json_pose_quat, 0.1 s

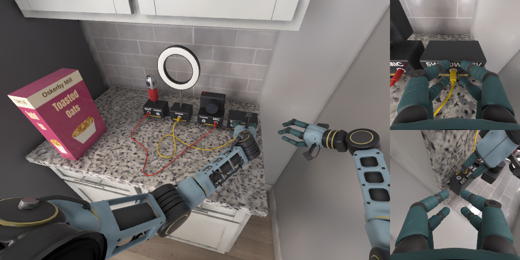R 702 -84 108, 44 76 -48, -21 61 77, 20, tips 19 -18 131, 19 18 131, -19 19 131, -19 -18 131. L 719 78 58, 89 20 -40, 21 -98 0, 17, tips 18 17 131, 19 -17 131, -19 -18 131, -19 17 131. Base. Camera 130 35 554, 66 32 -68, 43 -90 0
{"right": {"position": [0.702, -0.084, 0.108], "rotation": [0.253, 0.009, 0.860, 0.444], "gripper": 0.020, "thumb": [0.019, -0.018, 0.131], "index": [0.019, 0.018, 0.131], "middle": [-0.019, 0.019, 0.131], "ring": [-0.019, -0.018, 0.131]}, "left": {"position": [0.719, 0.078, 0.058], "rotation": [0.061, -0.832, -0.089, -0.544], "gripper": 0.017, "thumb": [0.018, 0.017, 0.131], "index": [0.019, -0.017, 0.131], "middle": [-0.019, -0.018, 0.131], "ring": [-0.019, 0.017, 0.131]}, "base": [0.000, 0.000, 0.000]}

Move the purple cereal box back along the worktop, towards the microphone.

{"right": {"ring": [-0.019, -0.019, 0.131]}, "left": {"position": [0.705, 0.075, 0.072], "middle": [-0.019, -0.017, 0.131], "ring": [-0.019, 0.018, 0.131]}}
